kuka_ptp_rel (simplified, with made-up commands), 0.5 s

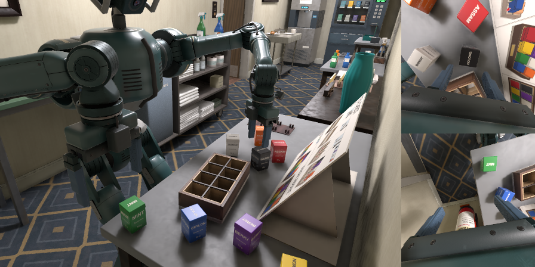R joints 124 76 -110 113 -78 99 -144, 382 -367 220, 1 0 -100, 0 100 0, 110. L joints 106 34 -112 100 -79 75 120, 465 142 115, 1 0 -100, 85 -52 1, 64. Torso joints 355. Base. Camera 732 -622 516, -48 76 -44, 84 55 2

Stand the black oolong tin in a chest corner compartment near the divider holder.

L: PTP_REL {A1 -0.68, A2 1.53, A3 -0.44, A4 -1.45, A5 -0.42, A6 -0.29, A7 -1.17}
